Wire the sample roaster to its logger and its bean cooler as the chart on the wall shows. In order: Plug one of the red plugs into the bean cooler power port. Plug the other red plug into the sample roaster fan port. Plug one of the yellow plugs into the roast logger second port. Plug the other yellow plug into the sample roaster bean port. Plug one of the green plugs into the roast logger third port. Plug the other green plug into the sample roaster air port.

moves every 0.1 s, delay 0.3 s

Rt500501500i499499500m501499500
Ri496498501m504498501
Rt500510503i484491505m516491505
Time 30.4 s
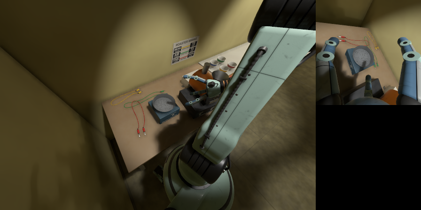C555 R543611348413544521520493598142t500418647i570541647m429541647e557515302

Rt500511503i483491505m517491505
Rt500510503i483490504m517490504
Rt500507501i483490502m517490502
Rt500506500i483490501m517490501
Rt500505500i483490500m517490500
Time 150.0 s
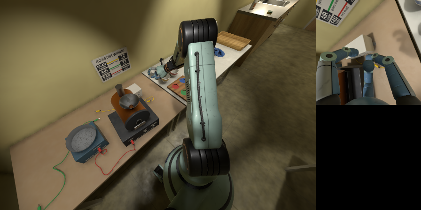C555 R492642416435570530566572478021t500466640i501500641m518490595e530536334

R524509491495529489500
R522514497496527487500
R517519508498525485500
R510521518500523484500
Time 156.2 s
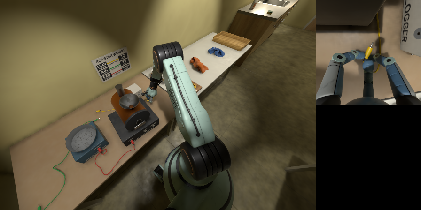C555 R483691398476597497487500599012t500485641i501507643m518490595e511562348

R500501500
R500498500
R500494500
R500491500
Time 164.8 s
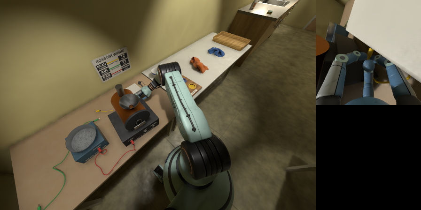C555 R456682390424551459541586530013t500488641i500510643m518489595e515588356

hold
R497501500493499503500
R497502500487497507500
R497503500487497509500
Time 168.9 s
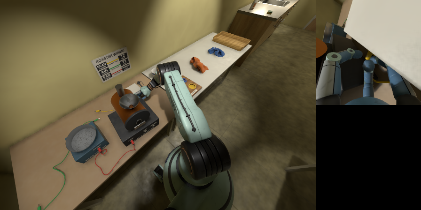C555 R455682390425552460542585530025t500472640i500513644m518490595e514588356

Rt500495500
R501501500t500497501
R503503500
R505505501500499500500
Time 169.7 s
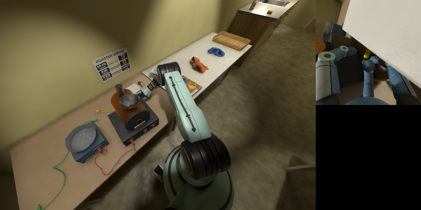C555 R456684391425552459542585531033t500460642i500513644m518490595e515590357

R500500496494494501500
R498498497495496501500
R498497498
R499497499499500501500
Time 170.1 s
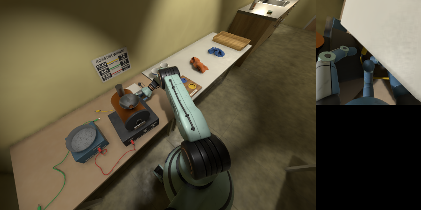C555 R458686389428548450539587528032t500461642i500513644m518490595e515598357

hold
R500500500500500500500
hold
hold
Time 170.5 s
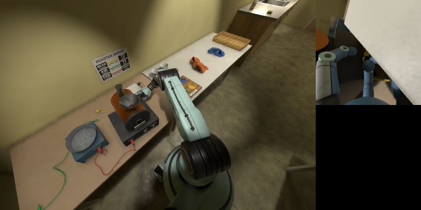C555 R457684389429546448538589527032t500461642i500513644m518490595e515599357

Ri501487498
hold
hold
hold
Ri499499499
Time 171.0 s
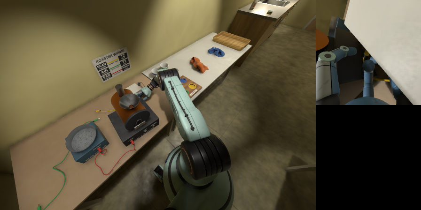C555 R457684389429547448538588527028t500461642i501507643m518490595e515599357

Ri499499498
hold
hold
Ri500500501
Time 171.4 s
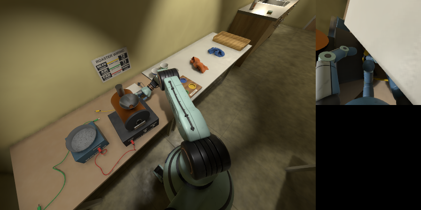C555 R457685389429547448538588527025t500461642i501501642m518490595e515599357

Ri500500501
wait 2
Rt500510499
Rt500514501
Rt500510504
Rt500511503
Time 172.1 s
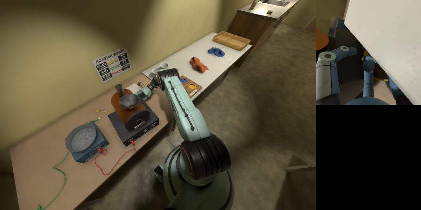C555 R457685389429547448538588527023t500463641i501501642m518490595e515599357

Rt500513501
Rt500516498
Rt500517496
Rt500521491i500498499
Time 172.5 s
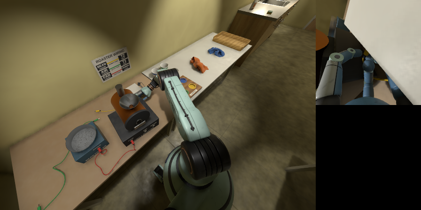C555 R457685389429547448538588527012t500479645i501501642m518490595e515599357

Rt500521490i500495498
Rt500521489i500490496
Rt500521489i499486494
Ri497485493
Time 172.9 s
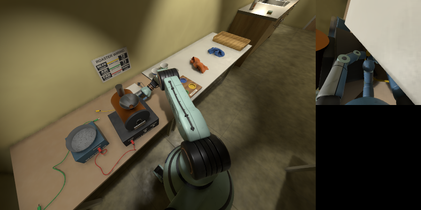C555 R457684389429547448538588527009t500488645i501506643m518490595e515598357

Rt500521489i494483492
R500500501498501503500
R498499501495502506500
R496498502492502509500
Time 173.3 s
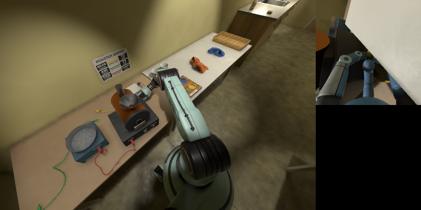C555 R457684389429547447538588527009t500490645i502506642m518490595e515598357

R496498502492503510500t500507495i500491498
R495498503498503504500t500508496i499486497m499499501
R494498503506503496500t500509495i497485495
R493497503510503491500t500511494i495484494
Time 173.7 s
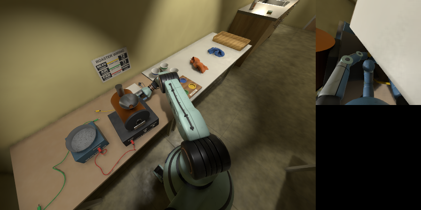C555 R456683389423533446528594517009t500491646i500508642m518490595e516606358

R493497502511503491500t500513494i494483493m499498500
R494498503504503498500t500514493i496485493m499497499
R494499504495503505500
R494501504491504509500
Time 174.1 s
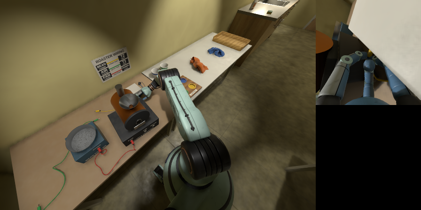C555 R455683389425545452537589527007t500490646i497504641m518491596e515595357

R493502504491504510500
R492501503499503502500
R492499502507503494500
R492498502510504490500t500507496i508493500m500503502
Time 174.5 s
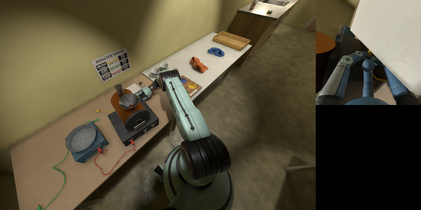C555 R455682390420532450527595517009t500490647i496504641m518489594e516604358

R493498502509503490500i510492500m499503502
R495499502506502494500t500508496i511493500m498503503
Rt500509495m497500503
Rt500510495i510492503m497498503
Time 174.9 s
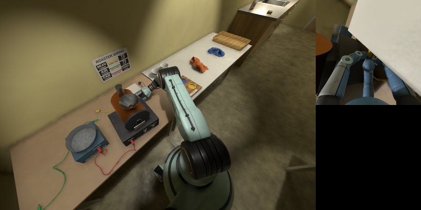C555 R455682390423546456537589527009t500489647i498506641m519491595e515593357

Rt500511495i508491504m496496503
R495500503499502500500
R495501503495502504500
R496502504491502509500t500506496i503492500m499499499
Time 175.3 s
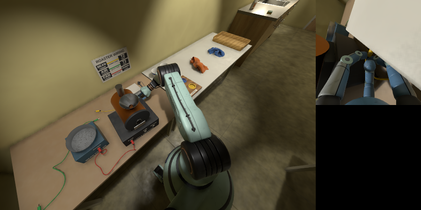C555 R455682390424548457539587529009t500490647i499506640m518491595e514591357

R496503504489502511500i505489500m499499499
R495503504490502510500t500507496
R495501503497502503500t500509495i504489501m499501502
R495499503506502495500t500512494i505489502m498502504
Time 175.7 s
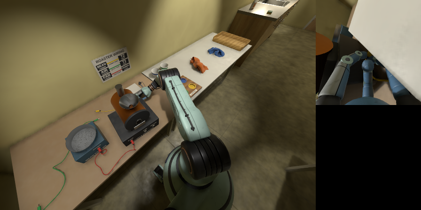C555 R455683390420535451529594519010t500489647i498506641m518489594e516602358

R495498503510502491500t500515493m498503506
R495497503510501490500
R495498503506501493500
hold
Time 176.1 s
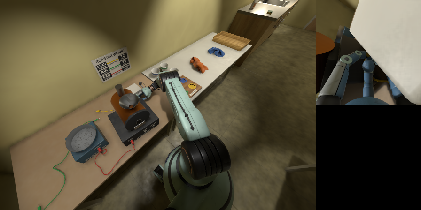C555 R455683390421540453532592523009t500488647i497505642m518491595e515598358

R496500503501502498500
hold
hold
R497500502500501500500
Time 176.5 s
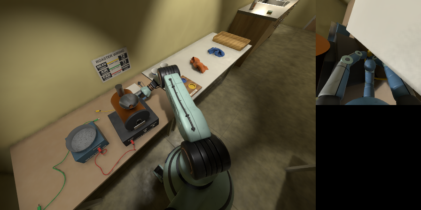C555 R455683390424547455538588528008t500489648i498506643m518492598e514593357

R498500501499500499500
R500500500499499498500
R501500499499498498500
R500500499499498499500
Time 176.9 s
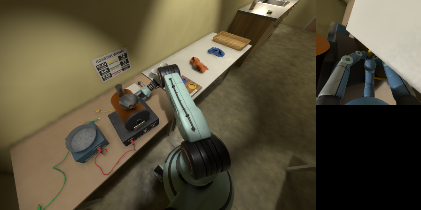C555 R455683390425547454538588528008t500489648i498506643m518493598e514593357

R500500499t500506496i505491497m501496494
Ri507490498m502494491
Rt500507496i507490498m502493490
Rt500493500i504489497m502495492
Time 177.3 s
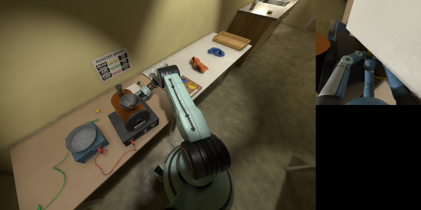C555 R456683389426548452539588528008t500489648i499506643m517492598e514594357

Rt500491499i502488496m501498497
Rt500489501i501487496m499502505
Rt500489500i500487497m498507510
Rt500489500i499487498m499507511
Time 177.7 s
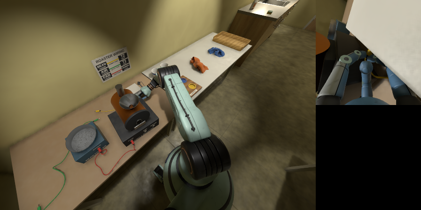C555 R456683389426548452539588528013t500483647i501502641m520485588e514594357

Rt500489500i499487499m498508510
Rt500489499i499488499m499502503
Rt500489498m499498498
Rt500489498i500491497m500496496
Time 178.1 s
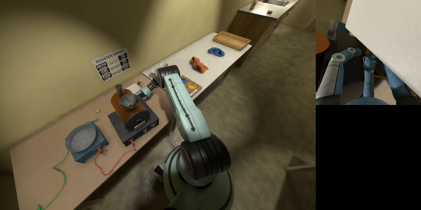C555 R456683389426548452539588528018t500469647i500499642m519492598e515594357

Rt500492498i502493496m500497496
Ri506496499
Rt500499499i508498500
Ri508499500
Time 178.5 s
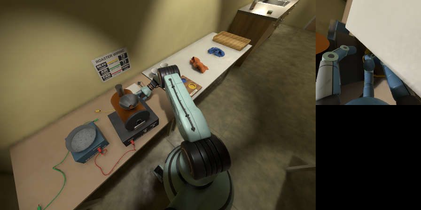C555 R456683389426548452539588528027t500456645i500499642m518490596e515594357

Ri507499500m500499499
R501502502i506499501
R504504505500500500500i504498502m500498499
R508499508i501498503
R512493510i496499501m500500501
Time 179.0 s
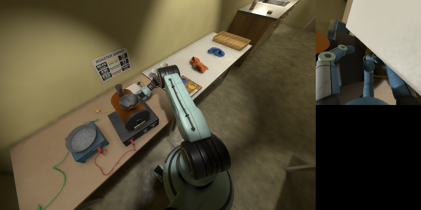C555 R456683389426548452539588528029t500455644i502501640m518490595e515594357

R517489510500501500500i492500500m500501501
R520487508501503501500t500502499i495501499
R521488502503505501500t500504498i499501499
R521490498503505501500
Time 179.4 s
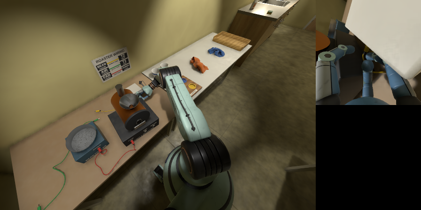C555 R461682392426548452539588528030t500455644i503499642m518489595e518594358

R512494497502503501500t500504498i502501500
R504498499
hold
hold
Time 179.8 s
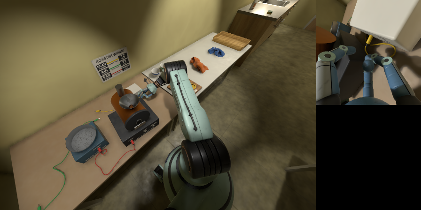C555 R469677393422548459539587528025t500459642i500500641m518490595e523585358

R503490502
R507480504
R508476504501499499500
R506477504502499499500
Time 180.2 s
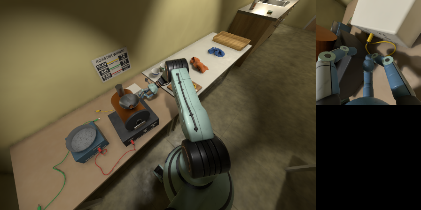C555 R470676393422548460539587528024t500461641i501501642m518490595e524584358

R499478504506497498500
R491480504510494496500
R484482504513492495500
R479485503515491495500
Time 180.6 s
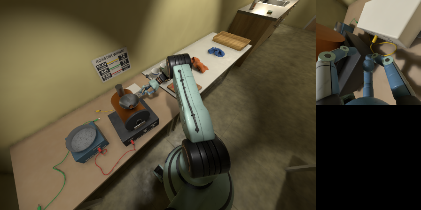C555 R472666395423550460540586531024t500461641i501501642m518490595e524575356

R477487502517490495500
R476489501517490496500
R475491500516489496500
R474493499515488496500
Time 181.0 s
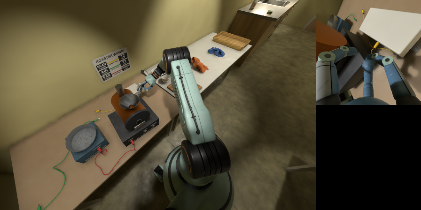C555 R465659397432564463541574554024t500461641i501501642m518490595e517565351

R474495498514488497500
R476498497513488498500
R477500496512488499500
R478501494511488499500
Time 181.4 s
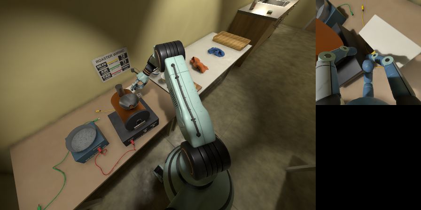C555 R454656397442576469533556576024t500461641i501501642m518490595e509560346

R483502494509489499500
R487502495508491500500
R490501497506494500500
R494501498504496500500
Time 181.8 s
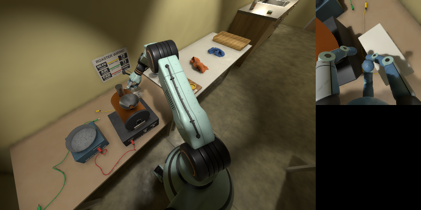C555 R444656395449582473519541589024t500461641i501501642m518490595e503559343

R497500499502497500500
hold
R500500500
hold
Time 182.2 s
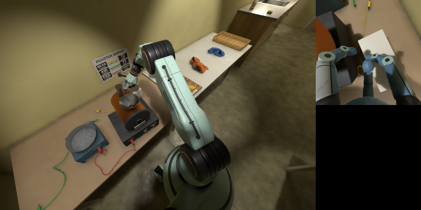C555 R441657394452584475510533594024t500461641i501501642m518490595e501559342

hold
B501503500
B502508500
B504513500
B506518500
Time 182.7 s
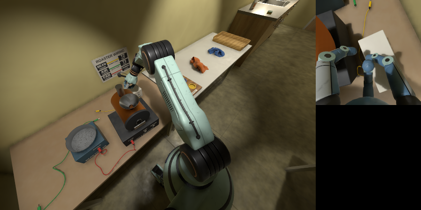C555 R440657393452584475510533594024t500461641i501501642m518490595e501559341

B507522500
B508526500
B509529500
B510532499
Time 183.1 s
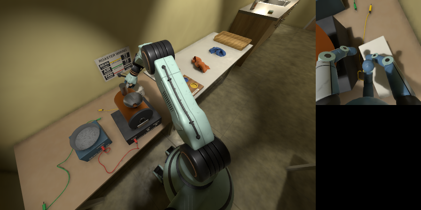C555 R441657393452584475510533594024t500461641i501501642m518490595e501559341

B511535499
B511536500
B511537500
B511536500
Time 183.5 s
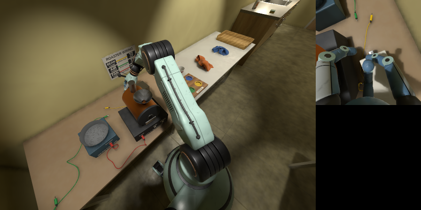C555 R441657394452584475510533594024t500461641i501501642m518490595e501559342

B511535500
B511532500
B510530499
B508527499
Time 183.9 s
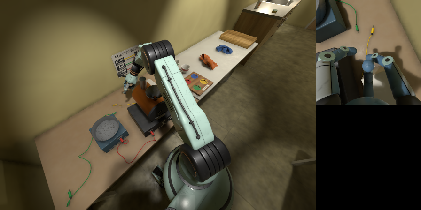C555 R441657394452584475510533594024t500461641i501501642m518490595e501559342

B507523500
B506518500
B504514500
B502509500
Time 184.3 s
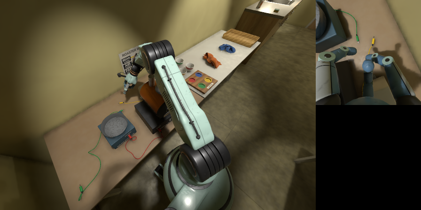C555 R441657394452584475510533594024t500461641i501501642m518490595e501559342

hold
hold
hold
hold
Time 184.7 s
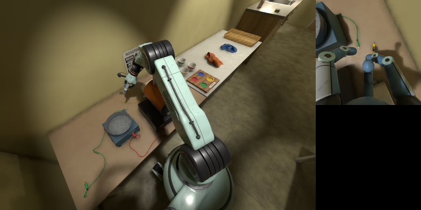C555 R441657394452584475510533594024t500461641i501501642m518490595e501559342

hold
R496509501504497500500
R493520502509494500500
R489531503514491501500
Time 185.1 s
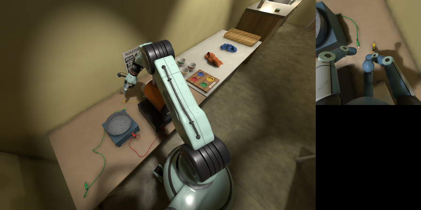C555 R441657394452584475510533594024t500461641i501501642m518490595e501559342

R487538504517489501500
R486538505516487501500
R487535505513487501500
R490528504509489501500
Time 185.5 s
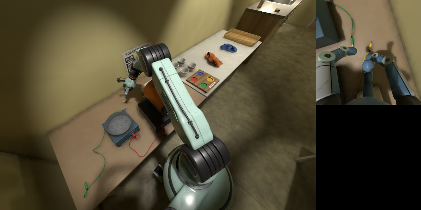C555 R436669395454587485497515599024t500461641i501501642m518490595e497563342

R494519503506493501500
R497509501503497501500
R499503500501499501500
hold
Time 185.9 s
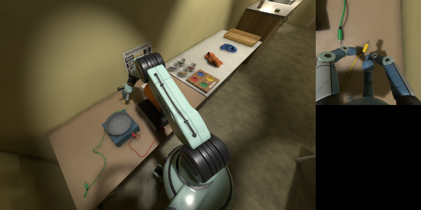C555 R432682397455589490480500598024t500461641i501501642m518490595e493572343

hold
R497507500t500501499
R494513500
R495515500
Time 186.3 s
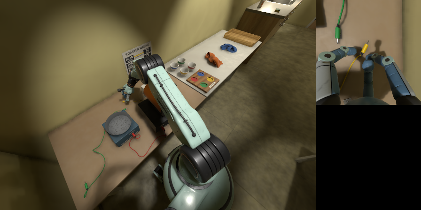C555 R432682397454588491480500598024t500461641i501501642m518490595e493573344

R497513499
R498512499
R499509499
R500506499
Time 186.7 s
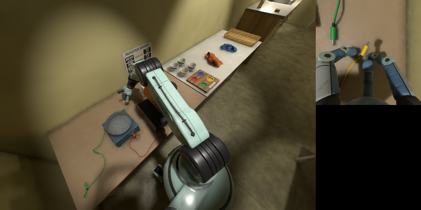C555 R430689397454588490480500598024t500462641i501501642m518490595e492578344

hold
hold
hold
Rt500509499
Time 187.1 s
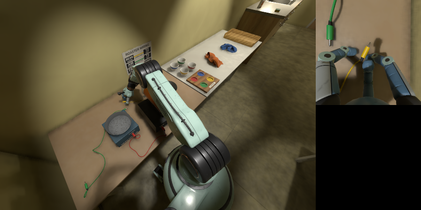C555 R429691397454588491480500598024t500462641i501501642m518490595e491580345

Rt500510501i500500499
Rt500509502
Rt500509501
Rt500511500
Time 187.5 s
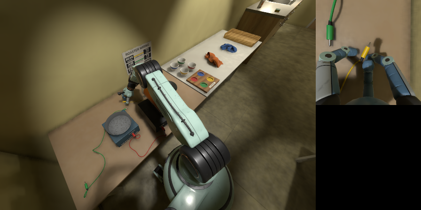C555 R429691397454588491480500598019t500469640i501501641m518490595e491580345

Rt500513498i500500501
R500500500t500514496
Rt500515494i500498501
Rt500515494i501494500
